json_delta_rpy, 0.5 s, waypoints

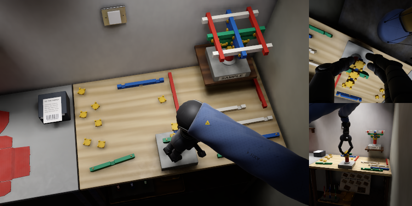R 602 -241 173, 0 6 -100, -76 65 4, 33, tips 0 -28 177, 15 23 178, -15 31 178. Base. Camera 169 -286 1343, 44 15 -88, 30 -95 -1

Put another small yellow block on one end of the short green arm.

{"arm": {"position": {"x": -0.1, "y": 8.9, "z": 20.9}, "rotation": {"roll": 0.1, "pitch": 0.1, "yaw": 2.5}, "grip": 0.22, "thumb": {"thumb_x": 0.0, "thumb_y": -0.5, "thumb_z": -0.1}, "index": {"index_x": 0.0, "index_y": 4.1, "index_z": 0.6}, "middle": {"middle_x": 0.0, "middle_y": -2.7, "middle_z": 0.0}}}
